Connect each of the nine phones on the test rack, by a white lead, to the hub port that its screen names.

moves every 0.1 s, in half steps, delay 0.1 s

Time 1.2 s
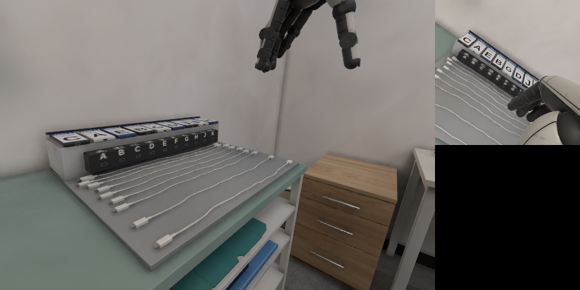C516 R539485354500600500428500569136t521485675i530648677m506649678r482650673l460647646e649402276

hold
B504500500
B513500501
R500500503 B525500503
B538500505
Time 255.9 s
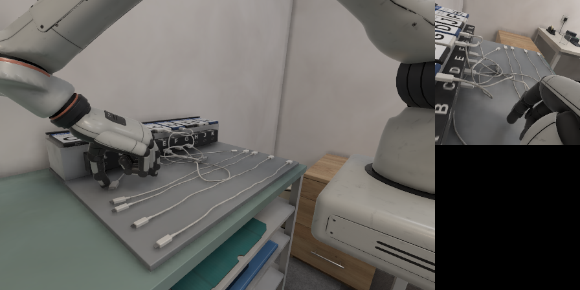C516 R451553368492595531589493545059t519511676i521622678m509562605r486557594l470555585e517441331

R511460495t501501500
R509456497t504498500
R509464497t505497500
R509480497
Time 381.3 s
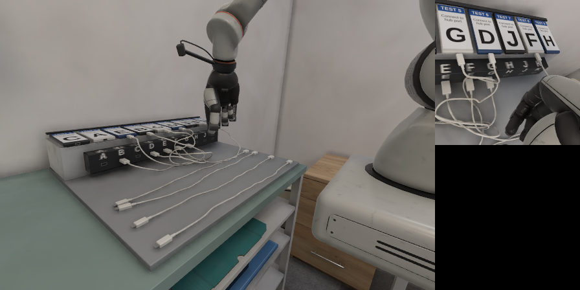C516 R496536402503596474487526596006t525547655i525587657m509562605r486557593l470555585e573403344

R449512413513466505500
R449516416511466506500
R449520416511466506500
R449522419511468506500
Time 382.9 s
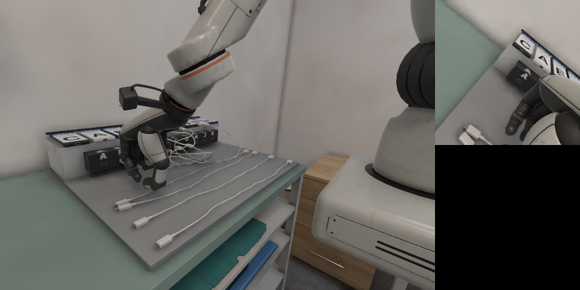C516 R462552356496600505423494564006t525547655i525587657m509562605r486557593l470555585e556408334

hold
hold
R503498503
R504498504
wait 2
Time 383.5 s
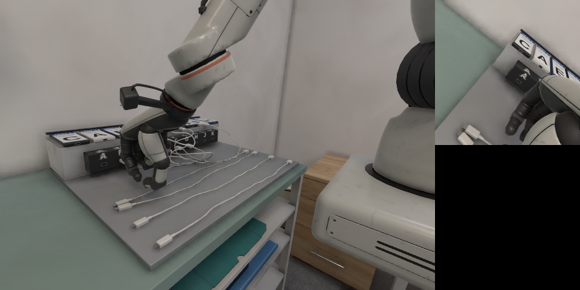C516 R462552356496600505423494564006t525547655i525587657m509562605r486557593l470555585e556408334

R501512501
R501524501
R501532501
R501532501
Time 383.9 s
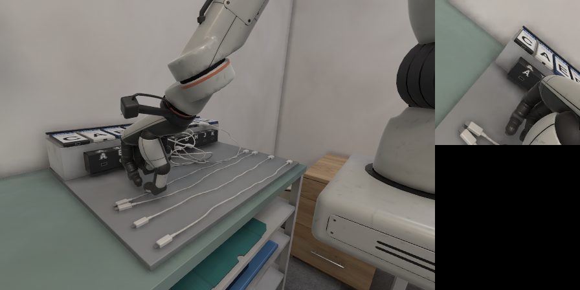C516 R462557356496600505423494564006t525547655i525587657m509562605r486557593l470555585e552410334

R503526500
R503514500
R503506500
Rt500502500i500497500
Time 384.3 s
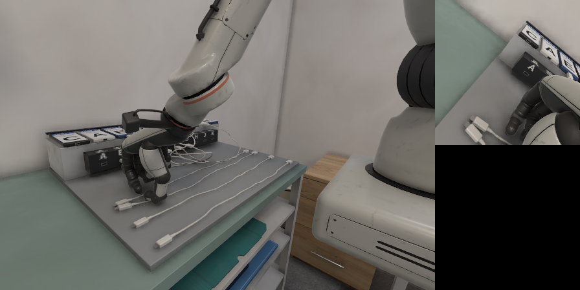C516 R462560356496600504423494564006t524547654i525586657m509562605r486557593l470555585e549411334

Rt500504500i500495500
hold
Ri500495500
Rt500504500i501495500
Ri501495500
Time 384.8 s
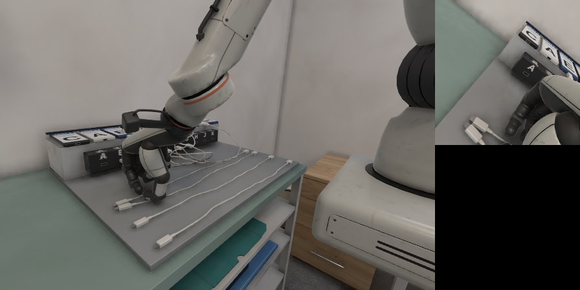C516 R462560356495600504423494564002t524550654i525583657m509562605r486557593l470555585e549411334

Rt500503500i501495500
Rt500503500i500495500
Rt500504500i500495500
Ri500495500
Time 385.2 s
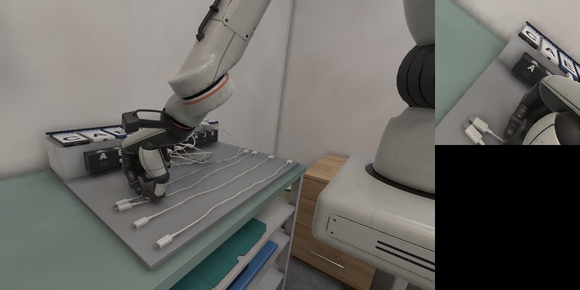C516 R462560356495600504423493564000t524553654i526579657m509562605r486557593l470555585e549411334

Rt500504500i500495500
Rt500504500
Rt500504500i500495500
Rt500504500
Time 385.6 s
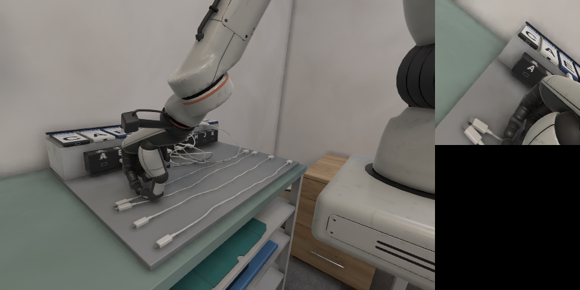C516 R462560357495600504423493564000t524558655i526577657m509562605r486557593l470555585e549411334

Rt500504500i501495500
Rt500504500
Rt500505499i501495499
Rt500500499i500498499
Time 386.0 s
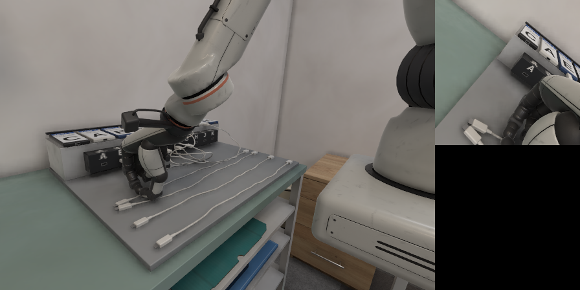C516 R462560357495600504424493564000t524560656i526577658m509562605r486557593l470555585e549411334

R506508497501498499500t501507496i501492496m500500498r500500499l500500498
Rt502514492i503485492m500499495r500500496l501500496
Rt503520488i504480488
Rm500500495r500500496l501501496
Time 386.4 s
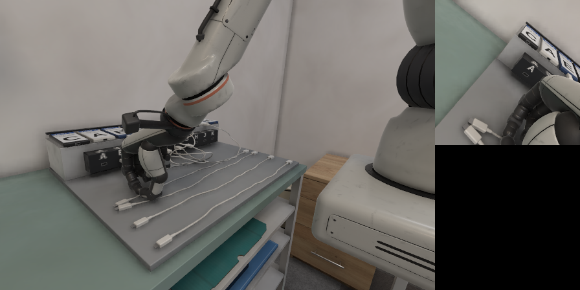C516 R462560357495600505423493564000t526561655i529577657m509561601r486557590l470555582e549411334

R506506497m500500495r500500496l501501496
Rt502518489i503481489r500501496
Rm500500496r500501496l501501497
Rm500500496r500501496l500501497
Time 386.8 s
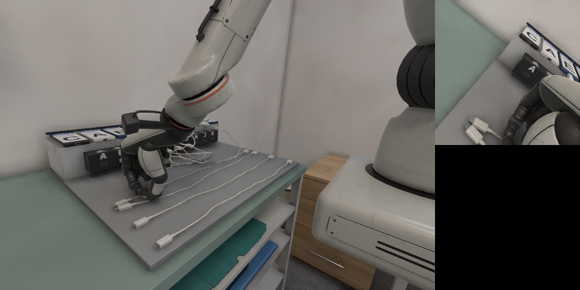C516 R462560356495600505423493563000t524561655i526577656m509562596r486557586l470557578e549411334

Rm500500496r500501496l500501497
R504496504m500500496r500501496l500501497
R500488508m500501497r499501497l500501497
R488478514r499502498
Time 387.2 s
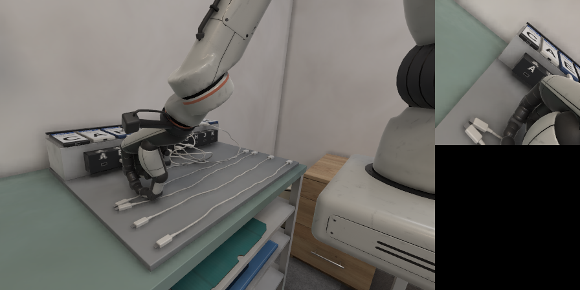C516 R462560357496600505423493563000t524561655i526577657m509562591r486558581l470558574e550411334

R478474518m500502498l500501499
R472484523r500502499
R471494527r500502499
R474502525
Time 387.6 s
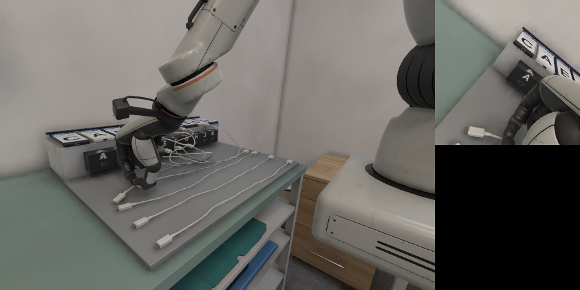C516 R456556362496600505423494563000t524561655i526576657m509564589r486560580l469559573e549411336

R481506518
R491510508
R499508501
R503506500t502511492i503488492m500500503r500499502l501499502
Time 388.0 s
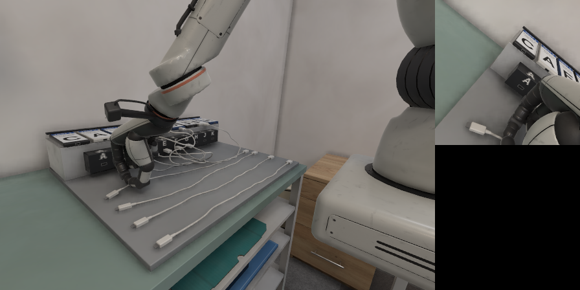C516 R453558364496600505423494563000t524561655i526576657m509564589r486561580l469559573e546413337

Rt501497497i501500497m500499506r500499505l501499505
Rt500487500i499509499m500498513r500495510l502496508
Rt499486500i497511500m500501510r500497511l501497509
Rt499488502m500500505
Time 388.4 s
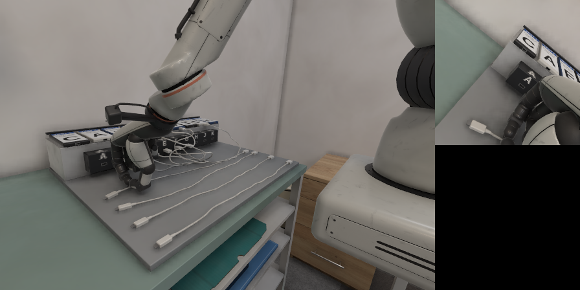C516 R453559364496600505423493563000t525554654i526581655m509562598r486557587l470556579e545414337

Rt500496501m499500503r500501504l500500504
R503498500i500500501m499500502r500500502
Rt500501500i500499500m500500503
Ri500499500m500500502
hold
Rm500499502
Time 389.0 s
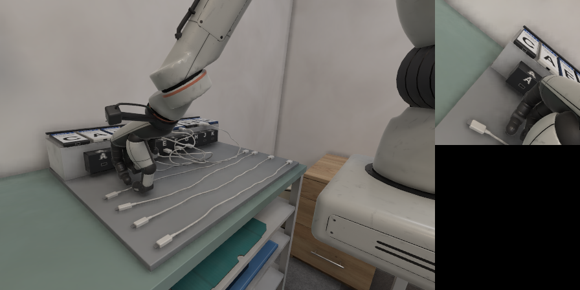C516 R453559364496600505423493563007t524547655i525587657m509562605r486557594l470555584e546414337

R503496500
R503490500
R503482500
R501468501
R501454501
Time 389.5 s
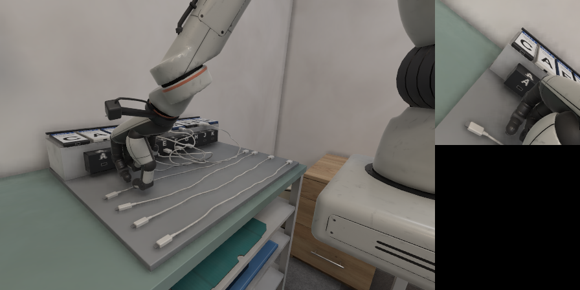C516 R453556364496600505423493563006t524547655i525587657m509561605r486557594l470555584e547413337

R500448500
R503456500
R501474501
R501490501
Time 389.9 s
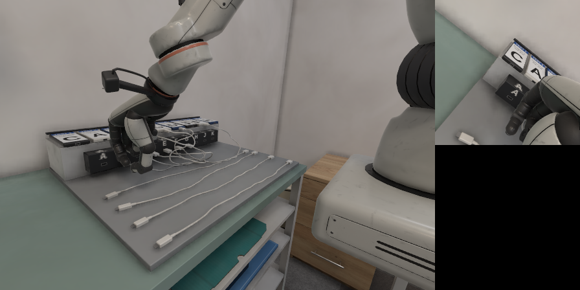C516 R453546364495600505423493563006t524547655i525587657m509561605r486557594l470555584e555409336

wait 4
R503498500
hold
hold
R501502499501496501500t500501499i500499499
R499508496501492501500t501504498i501496498m500500498r500501498l500500498
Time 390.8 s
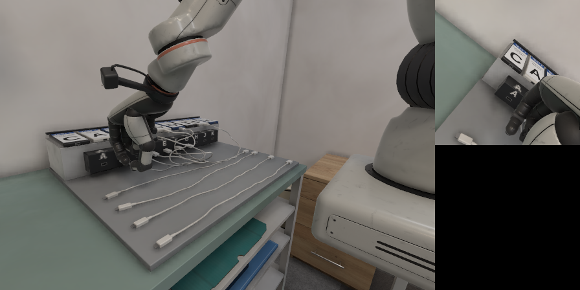C516 R453546364496600505423493563006t524547655i525587657m509561605r486557594l470555584e555409336

R496516493501488504500t500501499i500498499m500501500r499500500l500501500
R495522491503486506500t501504499i501496499m500500498r500500498l500500498
R497520491503486506500t501506498i501494498m500500495r500500496l501501496
R499510493501490504500t501508497i501493497l501501496
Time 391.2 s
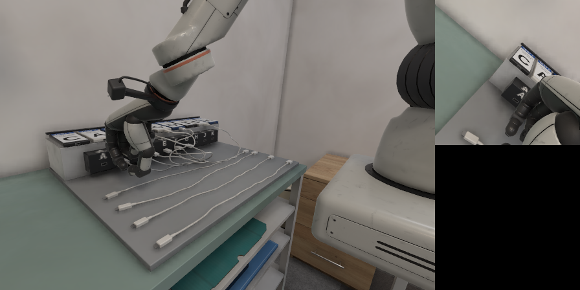C516 R451550362493599507417490555002t525550653i526584655m509562604r486557592l470556583e552410337

R501504499t499498501i499501501m500500503r500500502l500500502
Rt499495503i499505503m500500503r500500503l500500502
Rm500500503l500500503
Rm499501502r500500502l500500502
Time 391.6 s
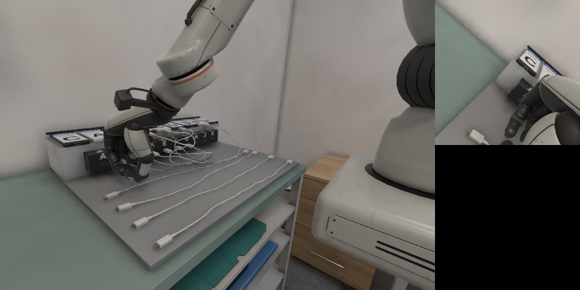C516 R451552362491599507416489553001t525550654i526584656m509561604r486557592l470556583e551410337

R501498499
R499508493
R493520487m500500501
R491530484
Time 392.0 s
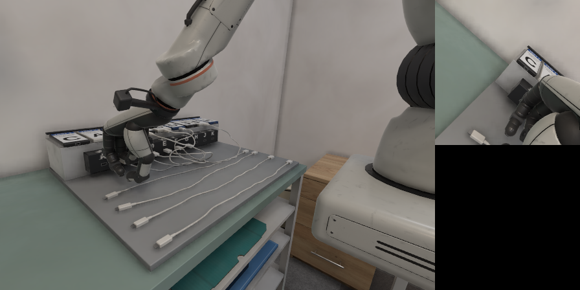C516 R450553361491599507416489553003t524549655i526585657m508562605r486557594l469556585e549412337

R491532484
R496528490
R500522497
R503516500
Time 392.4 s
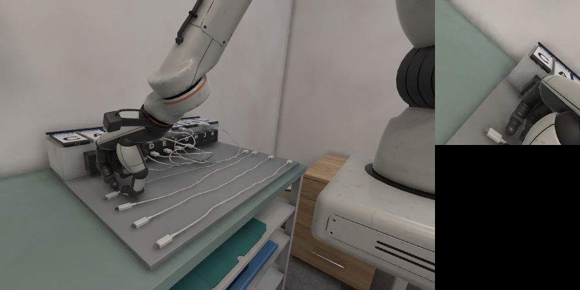C516 R448560358491599507416489553003t524549654i526585657m509562606r486557594l469556585e543415336

R503516500
hold
Rt500500502i500497500
R503514503t500502502i500495500
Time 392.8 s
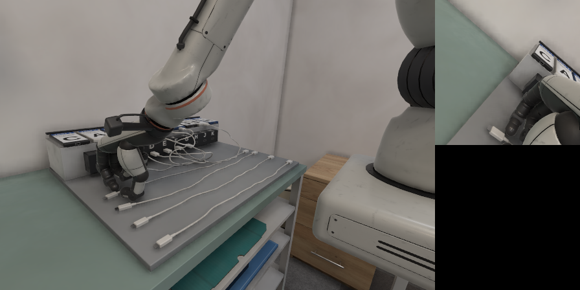C516 R448560358491599506416489553002t524549653i525584657m509561605r486557594l469556585e543415336

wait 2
Ri501495500
Ri501495500
Rt501498501i501495500
Ri500495500
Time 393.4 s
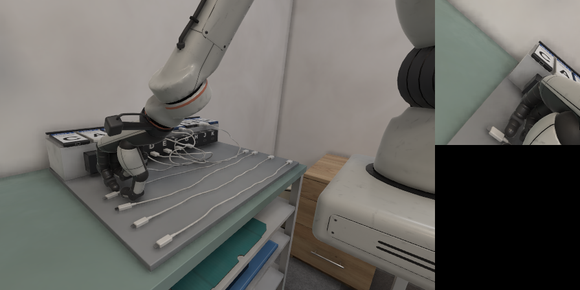C516 R448560358490599506416489553001t524549653i526581657m509561605r486557594l469556585e543415336

Ri500495500
Ri500495500
R507516499501498499500
R507516499i500495500
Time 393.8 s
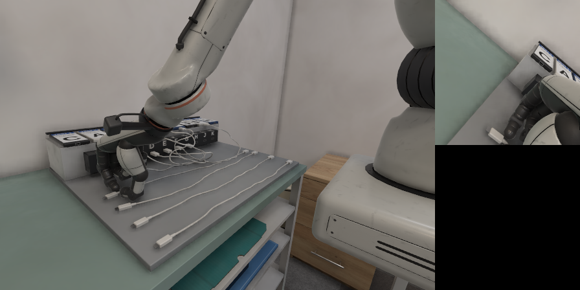C516 R448560358490599507416488553002t524547653i526579657m509561605r486557594l469556585e543415336

Rt501504500i501496498m500500499r500500499
Rt502511497i502490494m500500496r500501496l501500497
Rt502518494i503484491m500500495r500500496
Rt503517494i503485491m500500495r500500496l501501496
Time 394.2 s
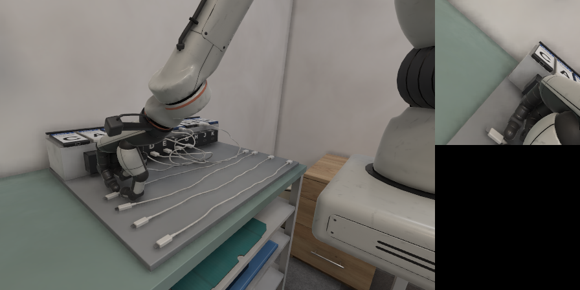C516 R449561358491599506415489552000t524552651i527573653m509561603r486557592l470556583e543415336

Ri502488494m500500495r500500496l501501496
Rt502515496m500500496r500500496
Rt502515495m500500496r500501496l501501497
Rt502516495i501487493m500500496r500501496l500501497
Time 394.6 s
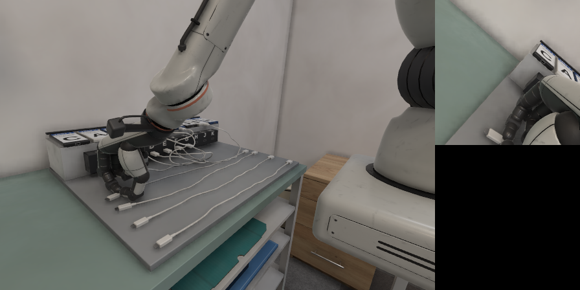C516 R449561358491599507415489552000t525553651i529572654m509561597r486557587l470557579e543415336

Rt502516494m500500496r499501496l500501497
Ri501486492m500500496r499501496l500500497
R500510503t503517494m500501497r499501497l500501497
R500502503
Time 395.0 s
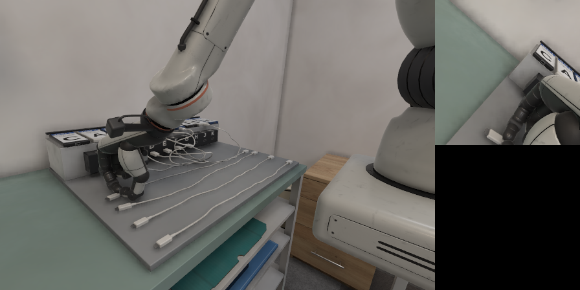C516 R449561358491599507415489552000t524553652i527571654m509561592r486558582l470558575e543415336

R500492503m500502498r500502498l500501498
R500482503
R501472501i503485491r500502498
R506464497t502512495i502488494m500501498r499502498l500501499
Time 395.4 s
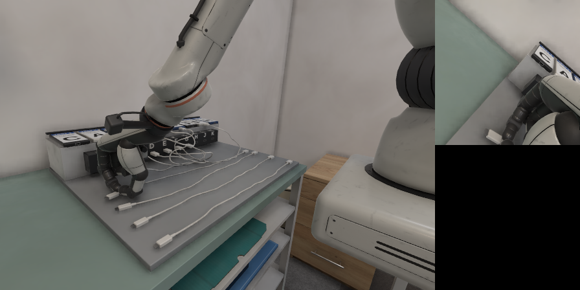C516 R449558358491599507416489552000t524555653i528572656m509564589r486560580l469559573e545414336

R507462496t501508497i501492496l500501499
R506476497l500500499
Rt502509496i502492495
R501500501m500500501l501499500
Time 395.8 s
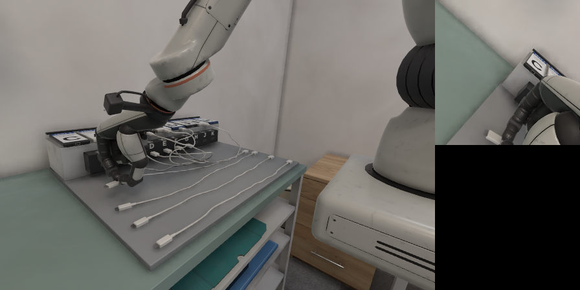C516 R449552357491599507416488552000t524554654i527572656m509564588r485561578l468560571e550411335

hold
Rr500500501
hold
hold
R504492502500504500500
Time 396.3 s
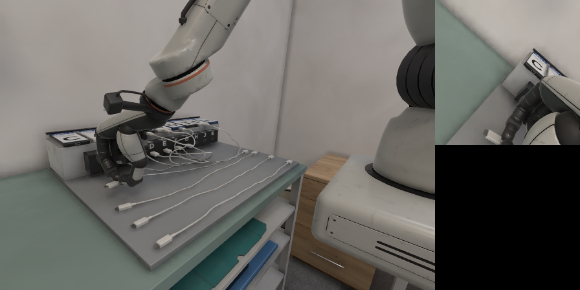C516 R449552357491599507415489552000t524554654i528572656m509564589r485561579l469559572e550411335

R507484502500510500500
R512476507501518499500
R518470516501524499500t501511495i501490494
R522466526500530497500t502513494i502488493
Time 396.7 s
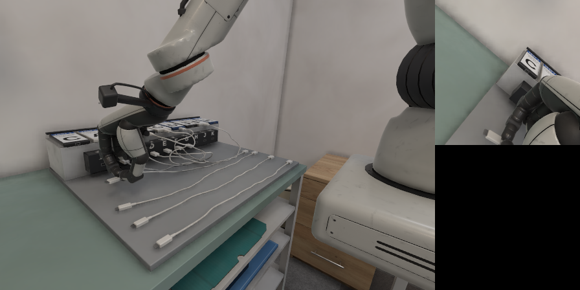C516 R451549359492599508421489560000t524554654i528572656m509564589r485561579l469559572e553409334

R526464539502534496500t502515493i502486491
R527466546502536496500t503517492i504484490
R527466552502536496500t503519490i504483488
R528468553500536494500i504481487
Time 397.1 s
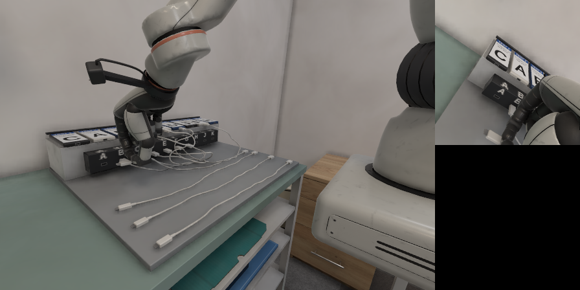C516 R456541367496599510439490578000t524555655i527572657m509564589r485561579l469559572e557408334

R526468555499538496500t503519489
R528472556500538497500
R531476556502536496500
R535482555502536496500
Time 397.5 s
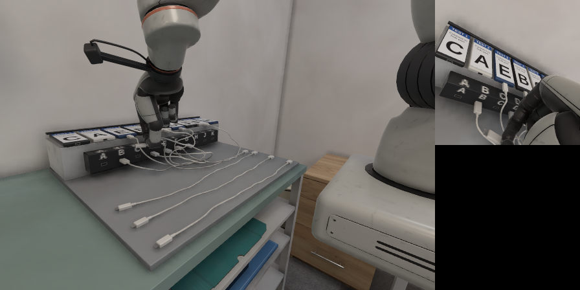C516 R463535379500600509463492592000t524555655i527572657m509564589r485561579l469559572e558407336

R539486556502538496500
R542492554502538496500
R542494554500536497500
R545494554500536497500
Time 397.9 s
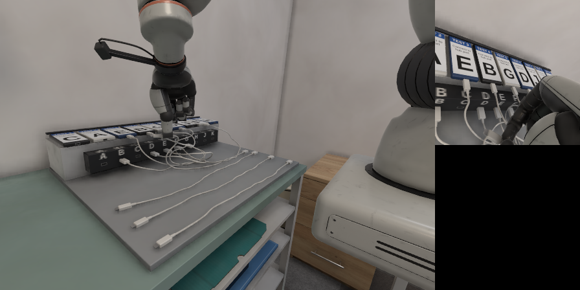C516 R471533390505600508489493599000t524555655i527572657m509564589r485561579l469559572e557408339

R543494555500536497500
R543494555500538497500
R543496555500538494500
R543496555499536496500
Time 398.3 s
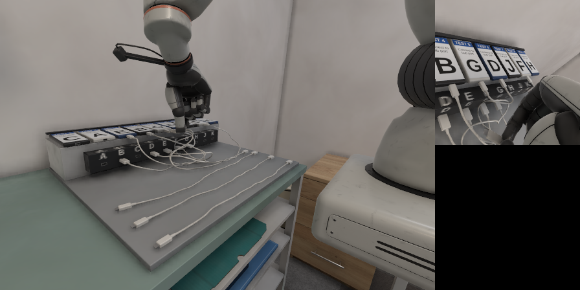C516 R481532402508600505517494598000t524555655i527572657m509564589r485561579l469559572e555409343

R542498557500536497500
R538500558500536497500
R531504559500536497500
R525510562500536497500
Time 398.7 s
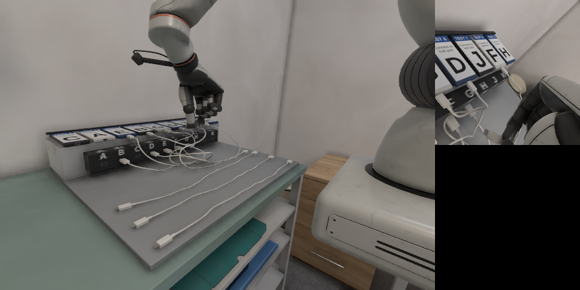C516 R489532414510599501543495590000t524555655i527572657m509564589r485561579l469559572e551412349

R519514564499536499500
R516514564499536499500
R515514563499534499500
R507514560500528500500
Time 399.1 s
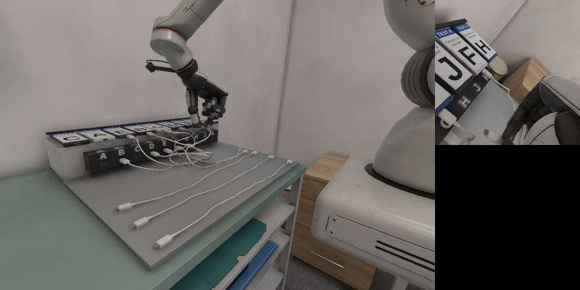C516 R493535427511599496566496575000t524555655i527572657m509564589r485561579l469559572e544419360

R497512555501522499500
R490508548501514499500
R485506536
R486502526501502501500
